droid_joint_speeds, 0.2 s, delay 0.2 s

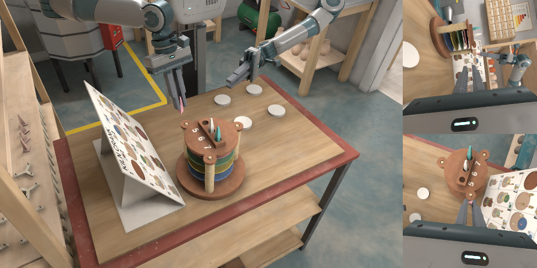R joints 106 57 -102 104 -91 75 37, 660 -352 1069, 30 6 -95, 18 -98 -1, 13. L joints 74 33 -109 118 128 28 30, 557 -107 1005, 40 -91 -6, 2 -5 100, 14. Torso joints 733. Base. Camera 1323 -612 1640, -64 32 -70, 45 89 -1

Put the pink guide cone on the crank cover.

[-0.01, -0.10, 0.00, -0.11, 0.00, 0.02, 0.04, 1.00, 0.00, 0.00, 0.00, 0.01, 0.00, 0.00, -0.01, 0.89, 0.000, 0.000, 0.000, 0.00]
